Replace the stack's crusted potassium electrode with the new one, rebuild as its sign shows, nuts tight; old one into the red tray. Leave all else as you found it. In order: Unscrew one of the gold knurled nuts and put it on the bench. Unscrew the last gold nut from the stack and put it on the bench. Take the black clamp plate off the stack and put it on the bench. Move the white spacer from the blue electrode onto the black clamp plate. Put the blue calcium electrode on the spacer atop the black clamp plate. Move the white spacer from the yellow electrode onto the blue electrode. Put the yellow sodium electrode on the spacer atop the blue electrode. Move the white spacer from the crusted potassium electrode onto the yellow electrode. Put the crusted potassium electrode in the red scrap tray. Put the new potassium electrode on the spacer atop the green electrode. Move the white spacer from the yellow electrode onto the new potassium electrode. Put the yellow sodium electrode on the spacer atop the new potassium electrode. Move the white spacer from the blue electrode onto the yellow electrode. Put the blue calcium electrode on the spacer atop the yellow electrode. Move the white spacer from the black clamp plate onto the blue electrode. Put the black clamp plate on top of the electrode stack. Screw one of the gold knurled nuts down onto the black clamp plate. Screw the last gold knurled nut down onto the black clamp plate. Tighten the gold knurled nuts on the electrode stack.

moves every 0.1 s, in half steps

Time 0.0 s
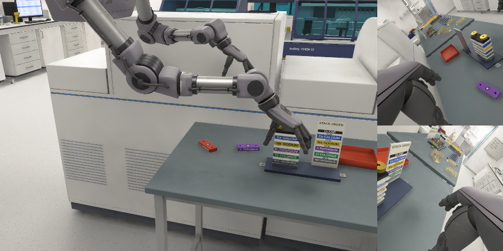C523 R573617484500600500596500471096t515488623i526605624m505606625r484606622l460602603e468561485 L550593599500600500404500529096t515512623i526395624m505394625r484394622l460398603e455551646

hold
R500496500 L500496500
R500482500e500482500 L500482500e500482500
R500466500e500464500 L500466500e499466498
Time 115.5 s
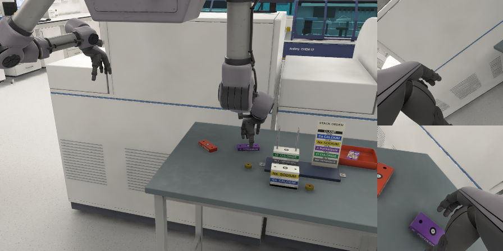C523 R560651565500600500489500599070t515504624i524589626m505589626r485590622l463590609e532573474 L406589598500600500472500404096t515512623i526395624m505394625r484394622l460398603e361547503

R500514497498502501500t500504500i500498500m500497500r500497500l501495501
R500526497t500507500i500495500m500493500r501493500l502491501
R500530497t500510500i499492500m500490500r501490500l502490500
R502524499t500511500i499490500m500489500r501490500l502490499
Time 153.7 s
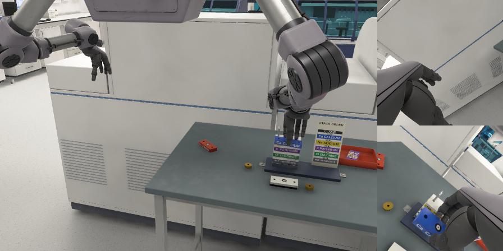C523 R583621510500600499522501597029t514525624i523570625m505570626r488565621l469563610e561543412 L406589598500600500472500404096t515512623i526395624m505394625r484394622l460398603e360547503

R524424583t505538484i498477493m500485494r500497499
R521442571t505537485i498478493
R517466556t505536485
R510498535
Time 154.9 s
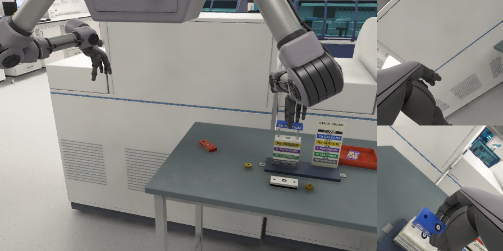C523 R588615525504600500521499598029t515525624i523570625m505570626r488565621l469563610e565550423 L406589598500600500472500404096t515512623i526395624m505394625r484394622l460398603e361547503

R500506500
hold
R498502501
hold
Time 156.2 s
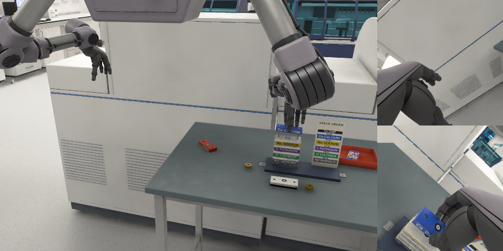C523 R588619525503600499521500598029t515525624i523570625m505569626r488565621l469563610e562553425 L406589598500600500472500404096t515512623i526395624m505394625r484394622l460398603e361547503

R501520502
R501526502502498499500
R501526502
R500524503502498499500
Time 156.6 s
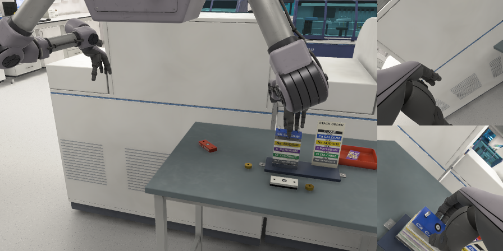C523 R588624525504600500520500598029t516525624i523570625m505569626r488565621l469563610e559555426 L406589598500600500472500404096t515512623i526395624m505394625r484394622l460398603e361547503

R500516503
hold
Rt504543480m500484493r500501502
R500504500
hold
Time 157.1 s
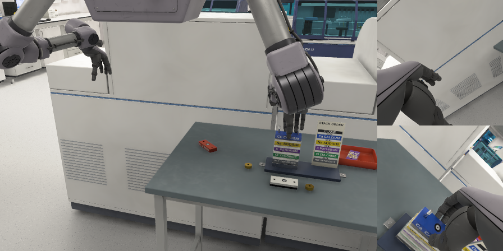C523 R588625525505600500519499598029t516525624i523570625m505568626r488564621l469563610e557556427 L406589598500600500472500404096t515512623i526395624m505394625r484394622l460398603e361547503

Rt502533488i499481494m500488495r500501501
Rt501512498i500493499m500496499r500500501
Rt500499500i500501500m500501500r500501500
Rl500501500
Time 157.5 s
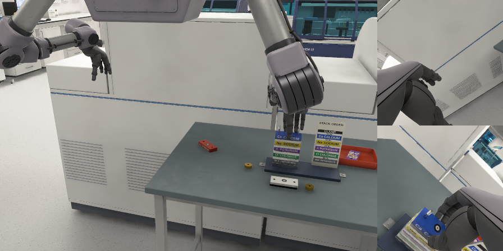C523 R588625525505600500519499598033t516522625i523571626m505569626r488563620l469563610e557556427 L406589598500600500472500404096t515512623i526395624m505394625r484394622l460398603e361547503

Ri500501500m500501500r500502500l500502500
Rt500501500i500501500m500501500r500503501
R500502500t500499500i500503500m500503500r500506501l499503500
R500488500t500494499i501506500m500506500r499511501l498508500
R500468500t499491499i501509500m500508499r499513501l498511500
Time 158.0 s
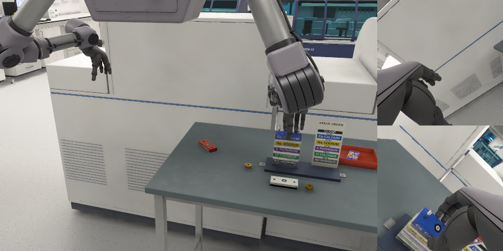C523 R588625525504600500519499598039t516519624i523575626m505573626r487570621l468568610e558556427 L406589598500600500472500404096t515512623i526395624m505394625r484394622l460398603e361547503

R499448498t499491500i501510500m500510500r499512501l497514500
R499436496t499492500i501510500m500510500r499511501l497513500
R497438485t500492500i501510500m500510500r499510500l498509500
R494452470498502501500t500491500i501511500m500510500r499510500l498509498
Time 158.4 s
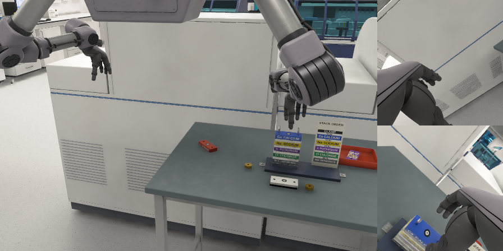C523 R588613524504600500519499598063t515508624i524588626m505586626r486585622l464585610e567548422 L406589599500600500472500404096t515512623i526395624m505394625r484394622l460398603e360547503

R484486443500504503500t500492501m500508500r499508500l498507498
R479520422501504504500t500495500
R474548411501504504500i500499500
R477564418500504503500r500501500
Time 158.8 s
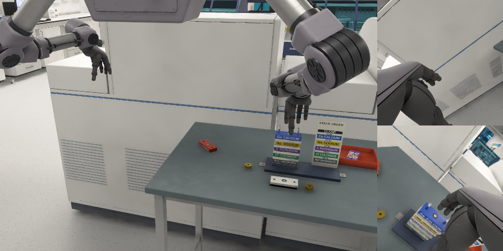C523 R584615510502600500522500598078t515501624i525595626m505593626r485593622l462592608e568537411 L406589598500600500472500404096t515512623i526395624m505394625r484394622l460398603e360547503

R480578433500504503500
R486586449500502503500
R492588464
R494590475
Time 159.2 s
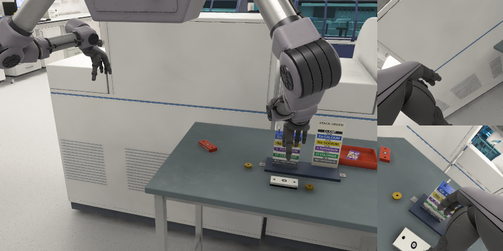C523 R580632498501600500523500597078t515501624i525594626m505593626r485593622l462592608e554542408 L406589598500600500472500404096t515512623i526395624m505394625r484394622l460398603e361547503

R496586483500502500500
R496578491
R497564495
R499546498
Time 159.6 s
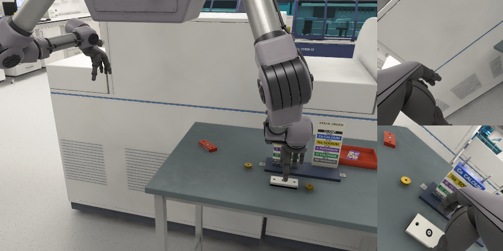C523 R579648496500600500524500597078t515501624i525594626m505593626r485593622l462592608e546551415 L406589598500600500472500404096t515512623i526395624m505394625r484394622l460398603e361547503

R502524499
hold
hold
hold
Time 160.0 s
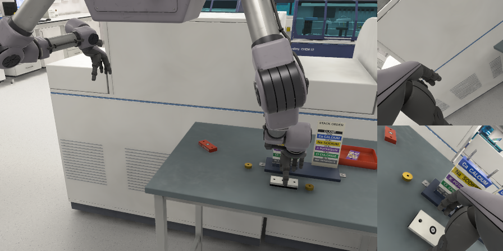C523 R579651496501600500524500597078t515501624i525594626m505593626r485593622l462592608e545553416 L406589598500600500472500404096t515512623i526395624m505394625r484394622l460398603e361547503

R500512500500498500500t500504500i500498500m500497500r500497500l502492502
R502522499t500508500i499494500m500493500r501494500l502489502
R500526500501498502500t500510500i499491500m500491500r501491500l503488501
R500520500t500511500i499490500m500490500r501490500l502490500
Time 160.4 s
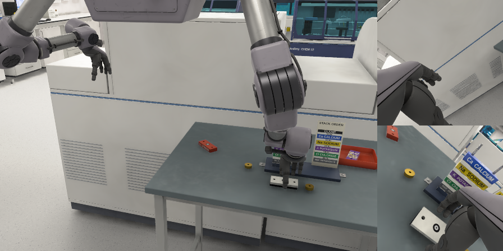C523 R579656496500600500523500597061t515509624i524586626m505585626r486586622l465579610e545554418 L406589598500600500472500404096t515512623i526395624m505394625r484394622l460398603e361547503

R500512500t500511500i499490500m500489500r501489500l502491499
Rt500510500i499490500m500489500r501489500l501497500
Rt500509500i499489499m500494499r500495500l501497500
Rt500502500i499495499m500495499r500495500
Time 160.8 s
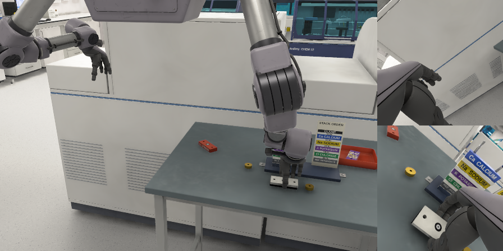C523 R579657495500600500523500597041t515519625i523575626m505575625r487575622l467573610e545555419 L406589598500600500472500404096t515512623i526395624m505394625r484394622l460398603e361547503

Rt501508499i500495499r501494500l501496500
R500498500t503531491i499484497m500491498
R500484500t506550477i498474492m500486495r501493498
R501468502t506554472i498471490m500485495r501490497
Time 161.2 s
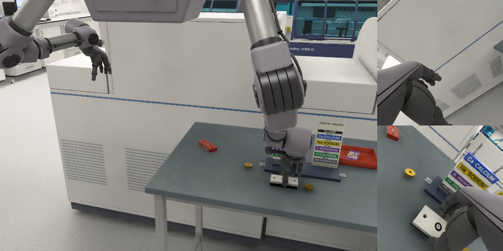C523 R579654496500600500523500597037t515521624i523574625m505573625r487572622l467570610e545554418 L406589598500600500472500404096t515512623i526395624m505394625r484394622l460398603e361547503

R502448503t506551474i497469489m500482494r501490497l500499500
R502434506t505547478i498472491m500484495r501492498l501497500
R502422510t505541483i498475493m500486496
R504420517t503534488i498480495m500488497r500494498
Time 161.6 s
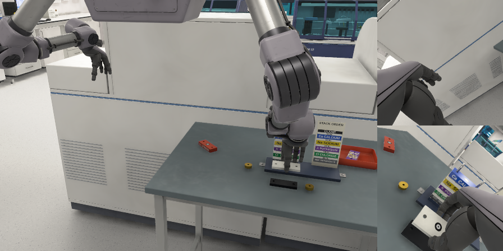C523 R580640497500600500523500597037t515521624i523574625m505573625r487572622l468567610e549548412 L406589598500600500472500404096t515512623i526395624m505394625r484394622l460398603e360547503

R508418526t502526493i499484497m500491498r500495499
R511416536t502518496i499489498m500493499r500497499
R514416548t501512498i499492499m500494499r500498499
R517418559t501510498i500494499m500496499
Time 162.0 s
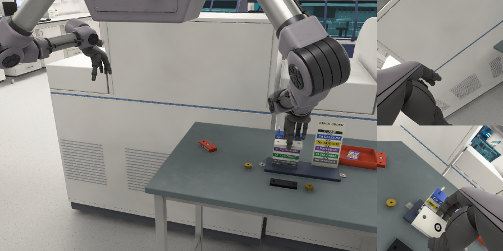C523 R583623506500600500523500597039t515519625i523574626m505573626r487572621l468567610e560540410 L406589598500600500472500404096t515512623i526395624m505394625r484394622l460398603e360547503

R522428573t501511498
R523438582500502500500t501519496i499491498m500495499
R521458578t502528493i499486497m500492498r500497500
R515484563t503536488i499481495m500490497r500496499
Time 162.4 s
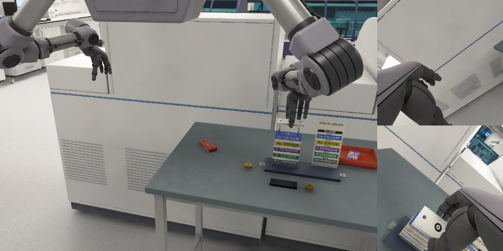C523 R587612521500600500524500597038t515520624i523573625m505573626r487572622l468567610e571542418 L406589599500600500472500404096t515512623i526395624m505394625r484394622l460398603e361547503

R509510538m500489497
R503524518
R501520504t504533489
R500510500t503531491i499483496
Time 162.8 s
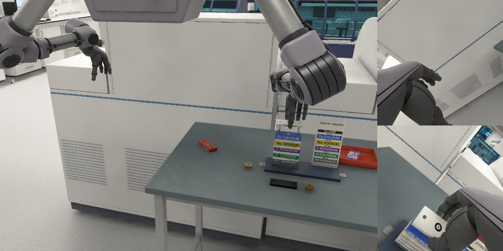C523 R588615525500600500524500597038t515520624i523574625m505573626r487573621l468567610e566550423 L406589598500600500472500404096t515512623i526395624m505394625r484394622l460398603e361547503

Rt503527493i499485497m500490498r500497500
Rt503524494i499487497m500491498
Rt502519496i499489498m500493498r500498500
R500506500500500503500t502516496i499490498r500497499
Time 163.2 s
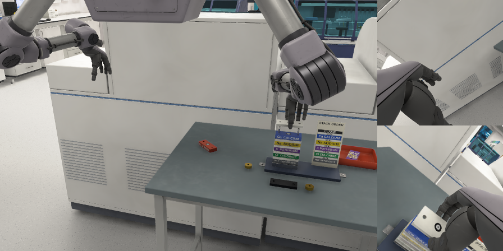C523 R588615525500600500524500597039t515519624i523574626m505573626r487573622l468567610e566550423 L406589598500600500472500404096t515512623i526395624m505394625r484394622l460398603e361547503

R500512500499502506500t502516497i499491499m500494499
R500514500t502520495i499489498m500493498
R500512500t502529492i499485496m500491497
Ri499484496
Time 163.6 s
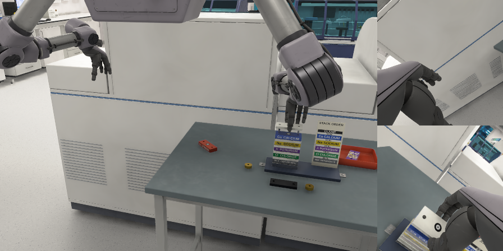C523 R588618525497600500525501597038t515519624i523573625m505573626r487572621l468567610e565551424 L406589598500600500472500404096t515512623i526395624m505394625r484394622l460398603e361547503

Rt502530491r500497500
Rt503532490i499483496m500490497
Rr500496499
R500502500t503531491i499484496
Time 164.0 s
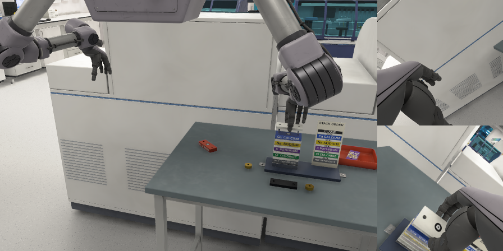C523 R588618525497600500525501597038t515520624i523573625m505573625r487572622l468567610e565551424 L406589598500600500472500404096t515512623i526395624m505394625r484394622l460398603e361547503

R500508500t503529492m500491498
R500514500t503527493i499486497r500497499
R500516500t503524494i499487497m500492498
R500512500t502522495i499488498r500498500
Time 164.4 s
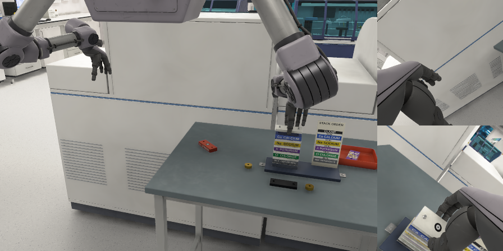C523 R588621525497600500525501597038t515519624i523573625m505573626r487572621l468567610e563552425 L406589598500600500472500404096t515512623i526395624m505394625r484394622l460398603e361547503

R500506500t502521495i499489498m500493498
R500502500t502520495
Rt502521495
Rt502525494i499486497m500492498r500497499
R500502500t503529491i499484496m500490497r500496499
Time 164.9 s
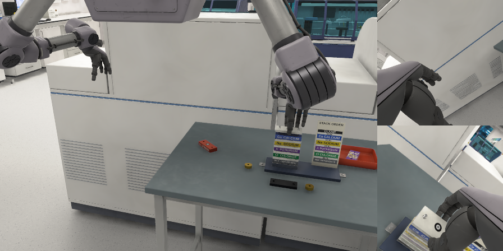C523 R588621525497600500525501597038t515520624i523574626m505573626r487572622l468567610e563553425 L406589598500600500472500404096t515512623i526395624m505394625r484394622l460398603e361547503

R500506500500498500500
R500512500502498499500
R501514502502498499500t502529492
R500512500
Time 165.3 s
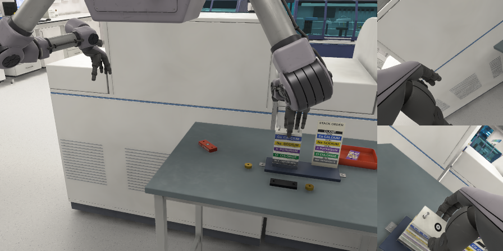C523 R588624525498600501523500597038t515520624i523573626m505573626r487572622l468567610e562554426 L406589598500600500472500404096t515512623i526395624m505394625r484394622l460398603e361547503

Rt502528492
R500502500t502526493i499486497m500491498r500497500
Rt502525494i499487497m500492498
Rt502523495
Rt501518496i499491498m500494498r500498499
Rt500506499i500497500m500498500r500499500
Rt500500499i500501500m500501500r500501500
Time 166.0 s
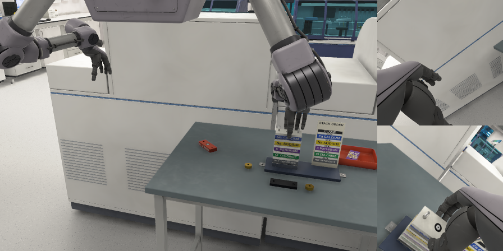C523 R588624525498600501523500597040t515518624i523574626m505573626r487572622l468567610e561554426 L406589598500600500472500404096t515512623i526395624m505394625r484394622l460398603e361547503

Rt500499500l500501500
R502498499i500501500m500501500r500501500l500502500
R500486500i500501500m500501500r500502500
R500468500t500498500i500503500m500503500r500503500l499504500
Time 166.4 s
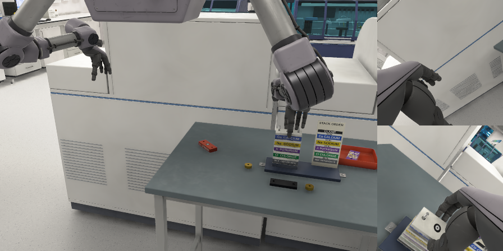C523 R588622525498600501523500597043t515517624i523576626m505575626r487574622l467569610e562554426 L406589598500600500472500404096t515512623i526395624m505394625r484394622l460398603e361547503

R500448500t500494500i501506500m500506500r499506500l498508500
R499438496t500492500i501508500m500508500r499509500l498512500
R496448481t500492500i501510500m500510500r499510500l497514500
R490468461499500498500t500492500i501509500m500509499r499510500l498511500
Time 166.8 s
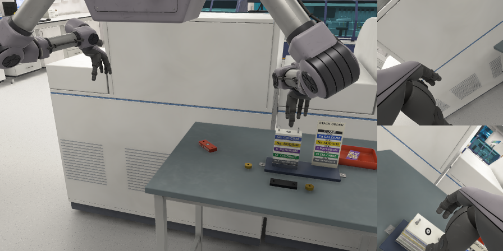C523 R587611522498600500523500597062t515508624i524586626m505585626r486585622l464584610e571545421 L406589599500600500472500404096t515512623i526395624m505394625r484394622l460398603e360547503

R481502438499502498500i500505499
R474532421i500502500l499502500
R473558416500502500500m500501500l500502499
R477570426
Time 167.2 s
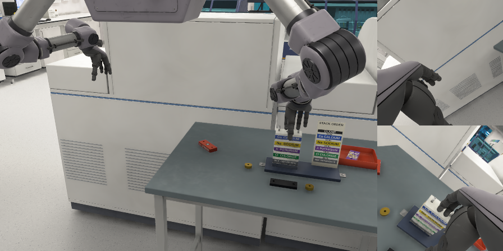C523 R582619506499600500525500597070t514504624i524590626m505589625r485590622l464587610e567537411 L406589598500600500472500404096t515512623i526395624m505394625r484394622l460398603e360547503

R481580442
R488584455499500498500
R491586467
R493586476
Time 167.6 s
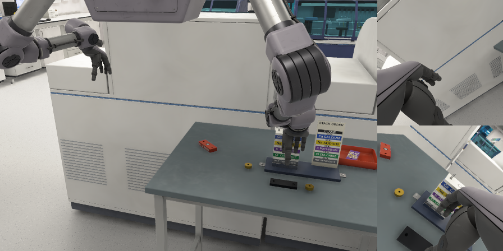C523 R580637498500600500525500597071t514504624i524589626m505589625r485590622l464586610e552544409 L406589598500600500472500404096t515512623i526395624m505394625r484394622l460398603e361547503

R495584486
R496580491
R499562496
R500544497
